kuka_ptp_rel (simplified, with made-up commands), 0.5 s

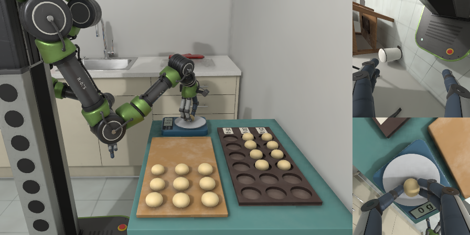R joints -29 15 110 16 -89 159, 501 47 909, -1 -1 -100, -57 -82 1, 27, tips 0 -23 145, 12 21 146, -12 21 146. L joints -4 -52 126 0 -74 -71, 147 129 713, 16 -63 -76, -19 74 -65, 126, tips 0 75 145, 12 -74 147, -12 -74 147. Torso joints 577. Base. Camera 383 -1051 1351, 5 93 -38, 100 -6 -2

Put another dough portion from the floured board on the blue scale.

R: PTP_REL {A1 0.02, A2 -0.11, A3 -0.10, A4 0.01, A5 0.20, A6 -0.07}
R: GRIP(28.4)
R: SET_thumb({thumb_x 0.0, thumb_y -8.4, thumb_z 2.1})
R: SET_index({index_x 0.0, index_y 5.7, index_z 1.2})
R: SET_middle({middle_x 0.0, middle_y 6.8, middle_z 1.6})
L: PTP_REL {A1 -0.06, A2 0.00, A3 0.00, A4 0.00, A5 0.00, A6 0.06}
